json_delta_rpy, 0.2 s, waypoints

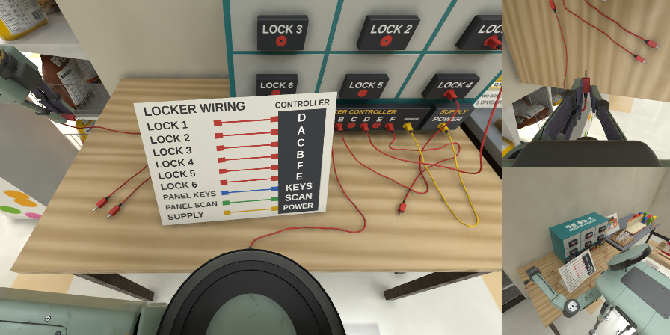R 643 435 216, 29 -1 -96, -96 2 -29, 12. Base. Head 0 53. Camera 230 0 562, 60 0 -80, 0 -100 0

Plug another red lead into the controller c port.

{"arm": {"position": {"x": 27.0, "y": -28.0, "z": 48.0}, "rotation": {"roll": -4.8, "pitch": -4.2, "yaw": 7.7}, "grip": 0.00}, "base": {"forward": 0.3, "left": -0.3, "turn_left": 0.0}}
